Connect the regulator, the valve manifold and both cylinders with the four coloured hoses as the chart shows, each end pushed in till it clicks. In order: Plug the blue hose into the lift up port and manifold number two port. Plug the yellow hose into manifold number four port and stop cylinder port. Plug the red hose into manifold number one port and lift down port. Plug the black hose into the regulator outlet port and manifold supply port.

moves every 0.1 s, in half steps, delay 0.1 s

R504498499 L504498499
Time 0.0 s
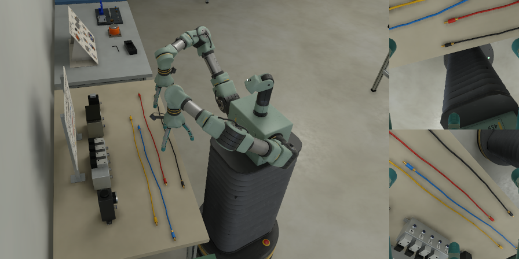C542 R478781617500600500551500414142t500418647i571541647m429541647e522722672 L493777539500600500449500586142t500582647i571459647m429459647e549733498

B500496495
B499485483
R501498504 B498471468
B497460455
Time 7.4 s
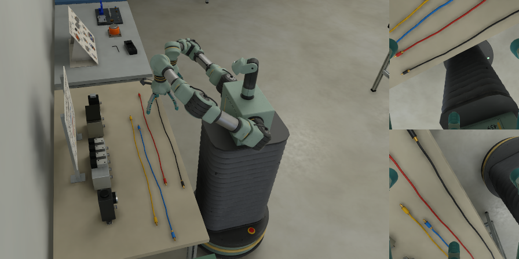C542 R481802676494600506571508430140t500422647i567539647m433539647e509772731 L475777597500600500469500595140t500578647i567461647m433461647e519733543

R481508464501508504500t500509499i491495499m509495499e475488478 L503498497500396500500t500491500i491505500m509505500
R477510456503510503500t500506500i491495500m509495500 L503498497500374500500t500494500i490506500m510506500
R474512453503512503500t500505500i490495500m510495500 L503496497500364500500t500495500i490506500m510506500
R474512451503512503500t500506500i490494500m510494500 L504496499500358500500t500495500i491505500m509505500
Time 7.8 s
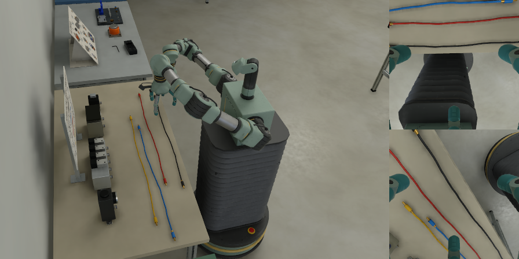C542 R478804671493599508568510427113t500434647i555532647m445532647e506770728 L475777596500600500423500564112t500566647i555468647m445468647e519733543

R474514451503512503500t500507500i490494500m510494500 L504498499500356500500t500493500i490506500m510506500e490514503
R474514451503512503500t500508500i490494500m510494500 L504498499500360500500t500492500i490506500m510506500
R474516451504512505500t500508500i490494500m510494500 L504498499500368500500t500492500i490506500m510506500
R476516451505512505500t500508500i490494500m510494500e460496453 L505502488498388501500t500492500i490506500m510506500
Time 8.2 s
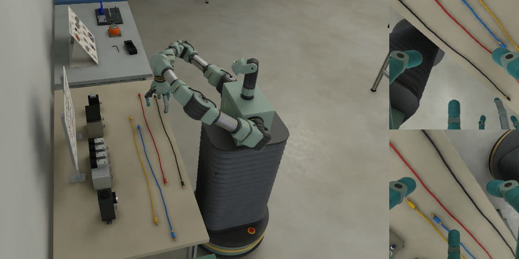C542 R473807663492599510562513423090t500442647i544525647m456525647e499770721 L475777597500600500400500492089t500558647i543475647m457475647e518734543

R476518453506512507500t500508500i490494500m510494500e464490452 L509506466499420502500t500492500i490506500m510506500
R476520453508512506500t500509500i489494500m511494500 L515514436499444502500t500491500i489506500m511506500
R474520453508512506500t500511500i489494500m511494500 L520522403499456504500t500490500i489506500m511506500
R476522451508512506500t500512500i489494500m511494500 L525530381497458505500t500488500i489506500m511506500
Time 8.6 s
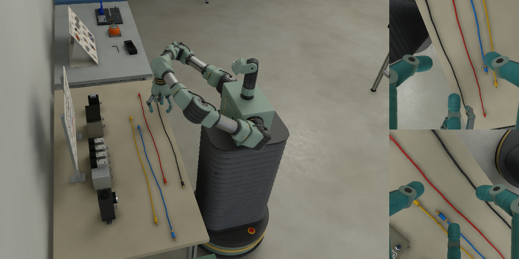C542 R468810656490598514557517419065t500452647i532518647m468518647e493768714 L476778591499600499414499448065t500548647i532482647m468482647e518736538

R474522453508512508500t500512500i489494500m511494500e466494445 L526536370495458505500t500488500i489506500m511506500
R474522453510512507500t500512500i490494500m510494500e467490443 L527540368493458504500t500487500i490506500m510506500
R477522455510512507500t500513500i495497500m505497500 L528544370493458504500t500487499i495503499m505503499
R477524455510510507500t500512500i496498500m504498500 L526546370491458507500t500487499i496502499m504502499
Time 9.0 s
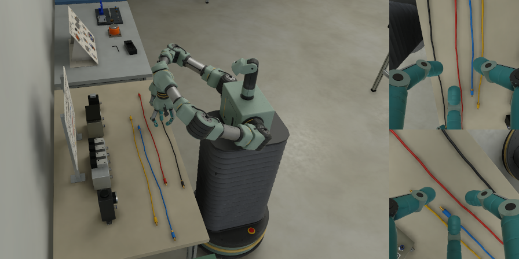C542 R464814649488597520550524417036t500467647i520511647m480511647e487767705 L479784570497600497429495430036t500533647i520489647m480489647e522740519

R477524455513510509500t500505499i496498498m504498498e469492434 L526548370490458507500t500497499i495503498m505503498e542538405
R477526455513510509500t500511496i484491492m516491492e472488431 L524552371488460508500t500490496i483510492m517510492e542538411
R477526455515512508500t500503499i498499499m502499499 L526556372485460506500t500496500i500500501m500500501e544538419
R475526455515512508500t500511496i488493494m512493494 L525558375483460507500t500498501i504498502m496498502
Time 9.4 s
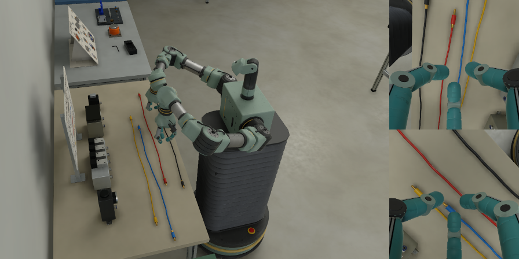C542 R459819642486595528544531416015t500479645i511506643m489506643e482766696 L482793549494599490447488416014t500522645i510494643m490494643e529745503

R477526456515510508500t500498502i508504504m492504504e476492424 L526560376481460507500t500500502
R478526458515510508500t500501500i499500500m501500500e480488422 L524562377479460508500
R478524460515510508500t500496503i509505504m491505504e483490424 L524562379477460506500
R478524460515510508500 L524564379475460507500
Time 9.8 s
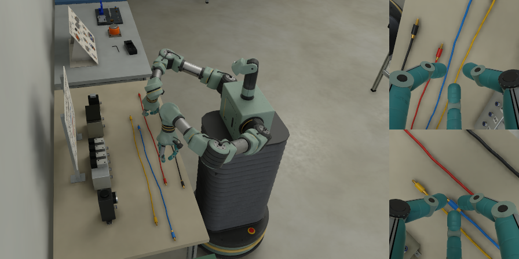C542 R455823635484592537538540417015t500481645i512507644m488507644e478764684 L485803529493598479468478408024t500521646i517490647m483490647e536751491

R479524462515510508500e486496421 L523566381474460505500
R480524464517508508500e488498420 L523568381472462504500
R480524464517508508500e490502420 L521568384471462502500
R480524466516508506500e492506419 L522570386469462500500
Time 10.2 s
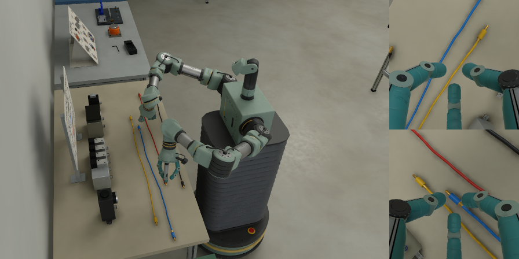C542 R451827629483587546531549419023t500480647i517510646m483510646e475763672 L488814509497593464489464407024t500520646i517490647m483490647e543756484

R482524466516510506500e494510421 L522570386468462498500
R482524466516510506500e496514420 L521570388466462499500
R482524466517508508500 L521570388466464497500
R483522469515508508500 L519566397468466497500
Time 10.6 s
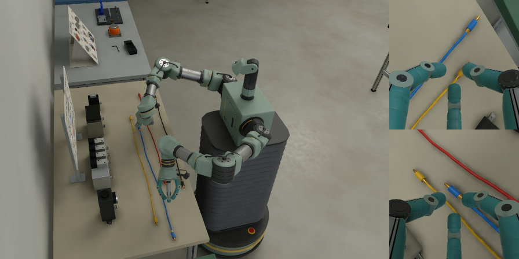C542 R448831624483582555526557422024t500480647i517510646m483510646e474764659 L491825490507586449508449415024t500520646i517490647m483490647e545761481

R484520473512506507500 L517556412472472497500
R489514482510504506500 L513540436479480498500
L508522462487488499500
R499502498
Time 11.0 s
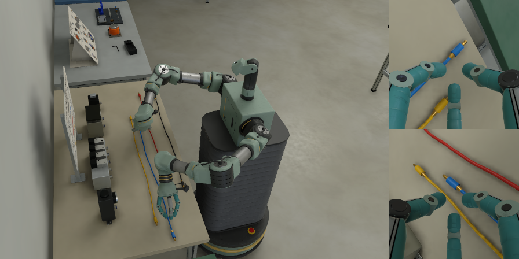C542 R445835619482577561521564426024t500480647i517510646m483510646e474766649 L494834475517578439519437425024t500520646i517490647m483490647e544766480

hold
hold
hold
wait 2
R503496503 L502494506
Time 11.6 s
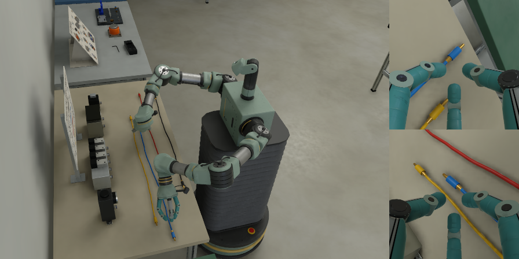C542 R445835619482576562521564426024t500480647i517510646m483510646e474767647 L494835474517577438521436426024t500520646i517490647m483490647e543767480

hold
hold
hold
hold
R498504515502500501500 L506504490496498499500
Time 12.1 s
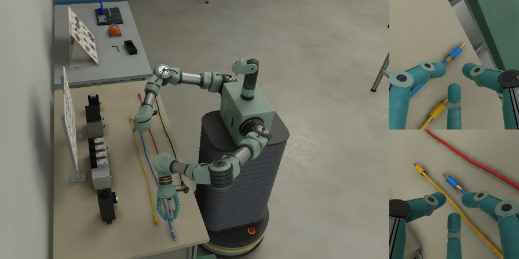C542 R445835619482576562521564426024t500480647i517510646m483510646e474766647 L494835474517577438520436426024t500520646i517490647m483490647e543767480

R494514529507498502500 L508512477491494498500
R489528543511496503500 L511526464489492497500
R488540547513494503500 L511536459486492496500
R490542540511494503500 L511540464489494497500
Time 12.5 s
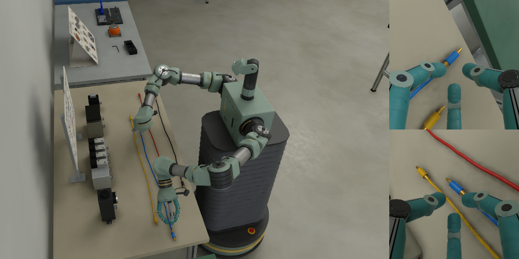C542 R444838624480574565521567429024t500480647i517510646m483510646e474768649 L495837470520574436522433429024t500520646i517490647m483490647e543768480

R494540529 L508540477491496498500
R499538517 L507536488
R501534510 L505534495
R502530506 L504530499
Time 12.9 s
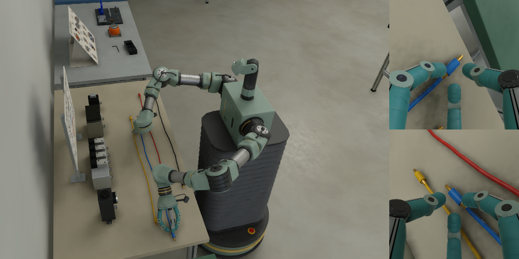C542 R442844628478571567522571433024t500480647i517510646m483510646e473772650 L496844466523571433523429433024t500520646i517490647m483490647e542772479

R501524504 L502524499500500500500
R501516504
hold
Li500497501m500497501
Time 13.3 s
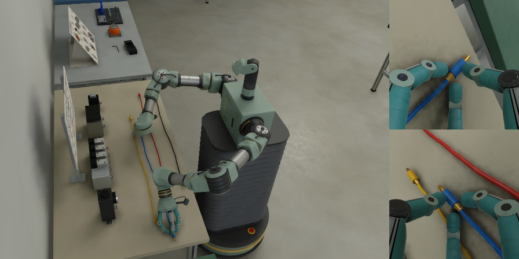C542 R442848628478571567522570432022t500480647i517508646m483508646e473775650 L496848466522571433523429433022t500520646i517493646m483493646e541775479

Ri501503501m499503501 L502504499i500496501m500496501
Ri501504502 Li500495501
Rm499504502 Li500494501m499495501
Ri502505502m499505502 Lm499494501
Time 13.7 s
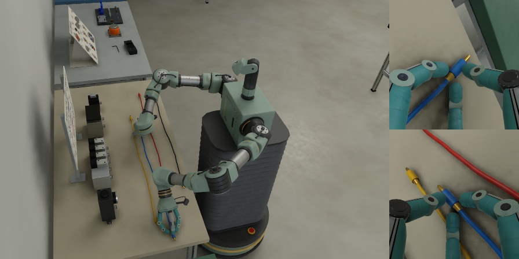C542 R443848628478571567522570432022t500480647i516507646m483507646e472775650 L496848466522571433523429433022t500520646i517493646m483493646e541775480

Ri502506502m499506502 Li484506494m515506494
hold
Ri502507502m499507502 Li487505495m513506495
R501504504i502508502m498507502 Li491502496m509503496
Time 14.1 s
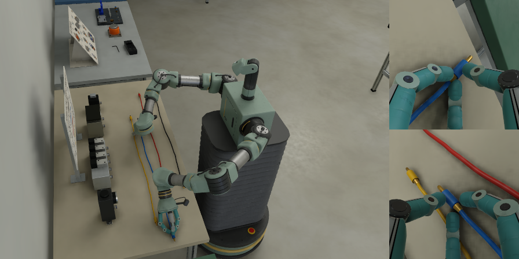C542 R442848628478571567522570432022t500480647i517507646m484507646e473775650 L496849465523571433523429433011t500520646i510497644m490497643e541776479

Rm498508502 Li490501496m509501497
Ri502509502 Li488502496m509500497
Rm497509502 Li488502495
Ri502510502
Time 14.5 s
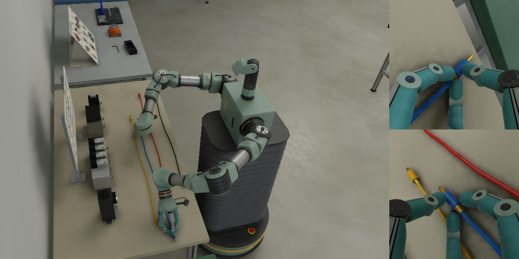C542 R442848628478571567522571433022t500480647i517508646m484508646e473775650 L496848465523571433523429433011t500520646i509497644m490497644e541776479

hold
Ri503510503m497509503
Ri503510503
Ri503511503m496510503
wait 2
Ri485493494m515492494
hold
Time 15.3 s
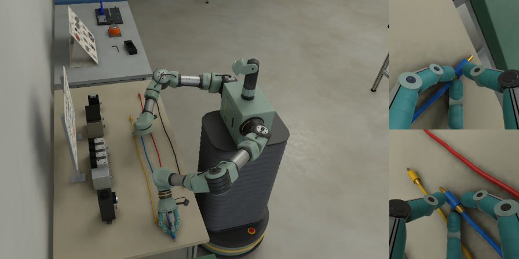C542 R442847628478571567522571433022t500479647i517509646m484509646e473775650 L496848465523571433523429433011t500520646i509497644m490497644e541776479

R501506504500500500500
Ri493499498m508497497
Ri492501498m509498496
Ri492500498m510497496
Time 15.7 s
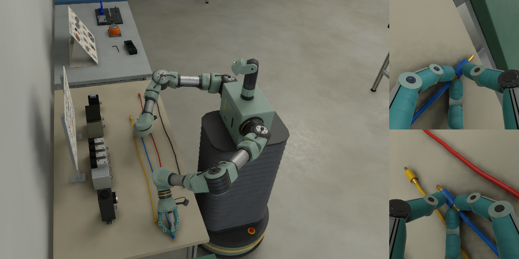C542 R442849628478571567522571433012t500480647i510504644m490503644e472776650 L496848465523571433523429433011t500520646i509497644m490497644e541776479

Ri491499497m511496495
hold
hold
R505478505498500501500 L505478503
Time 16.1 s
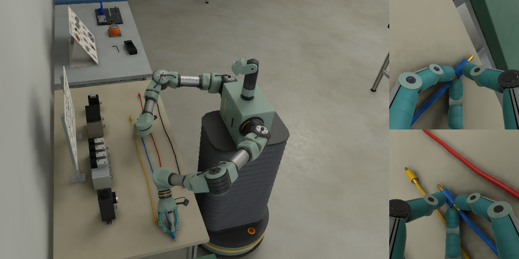C542 R442849628478571567522571433011t500480647i510504645m491503645e472776650 L496848465523571433523429433011t500520646i509497644m490497644e541776479

R510456506496500499500 L507456504502500501500
R519428507493500498500 L514426506505500503500
R530408510493500496500 L522406511509500504500
R548398516491500496500e516418535 L535396515509500504500
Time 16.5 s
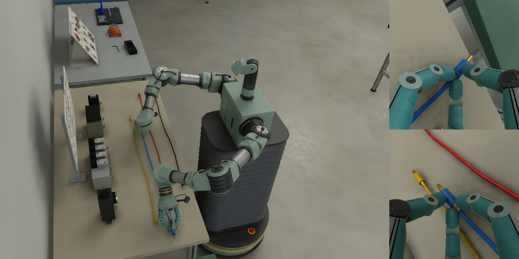C542 R444842628478572565522569431011t500480647i510504645m491503645e473771652 L497842466522572434523431432011t500520646i509497644m490497644e543772479

R568396520491502496500 L547396520511500503500
R586400526489500497500 L559400525511500503500
R596406531489498497500 L563406532511502503500
R581418544490486494500 L547416549511514503500
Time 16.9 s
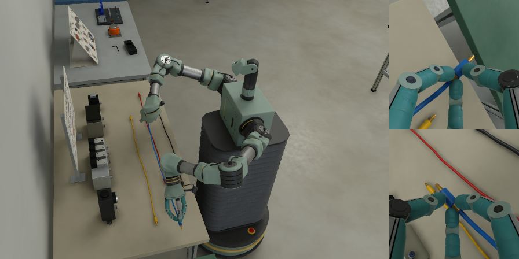C542 R454826631479576561523564427011t500480647i510504645m491502645e476758659 L504826469520577439524436427011t500520646i509497644m490497644e552762476

R551430554490474494500 L519428567511528501500
R506454559492464494500 L478450577509538502500
R466476557495458495500 L446474580506544500500
R438494553497456497500 L424492577504548499500
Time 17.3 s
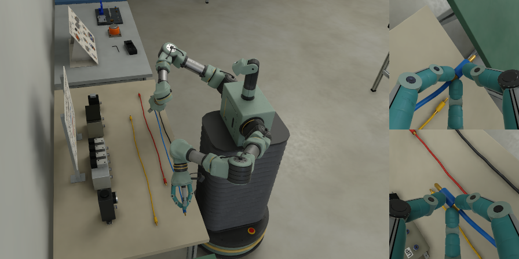C542 R461815638473580553535560428011t500480647i511504645m491502645e481749673 L506815479510580441514440421011t500520646i509497644m490497644e559754475

R426504546497454497500 L415504576504550499500
R422508541498452499500 L411510577504550499500
R423510536498452501500 L411512577502550501500
R426512533498452501500 L413512581502552501500
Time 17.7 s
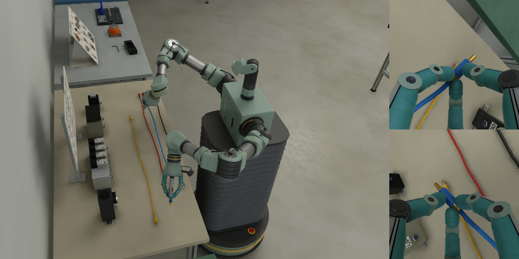C542 R448817646461582542556558440011t500480647i511504645m491502645e484750688 L490817493493581442489442419011t500520646i509497644m490497644e547754482

R429514528500452500500 L414514580502552501500
R432516523500452500500 L415516582502552501500
R434516516501452502500 L416516584502550501500
R438516509501452502500 L417518588501550502500
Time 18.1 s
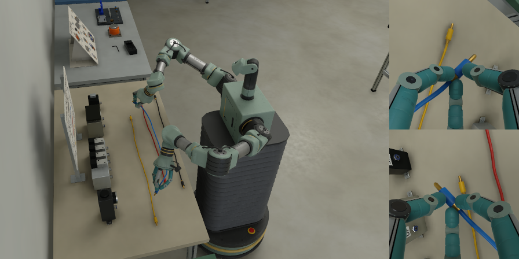C542 R437819650453582532569557455011t500480647i511504645m491502645e486754695 L477819504479582447469442424011t500520646i509497644m490497644e540756486

R442516502499452502500 L417518590501550502500
R446516492499452502500 L418520594499552502500
R450518485499452504500 L417520596499552502500
R453520474500452506500 L417520602497552505500
